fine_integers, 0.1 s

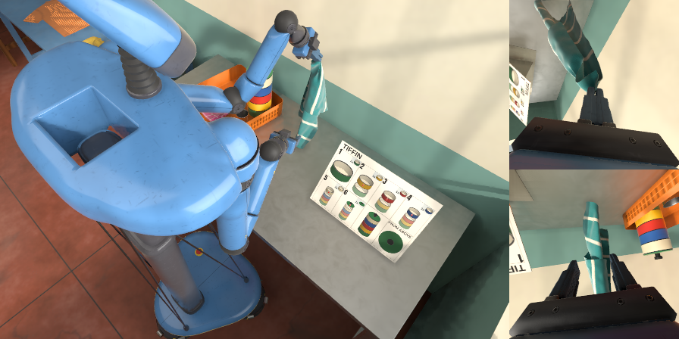R 495 -95 282, 81 24 -53, -28 96 0, 55. L 695 -33 509, 59 -24 -77, 80 29 52, 3. Base. Camera -238 -600 1298, 42 40 -81, 69 -73 -1
49492,-9494,28197,-2993,21168,1692,5520,69520,-3310,50867,15371,19276,2467,295,0,0,0

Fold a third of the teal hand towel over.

49477,-9493,28205,-2994,21166,1692,5520,69505,-3312,50887,15369,19269,2471,554,1,-15,-2
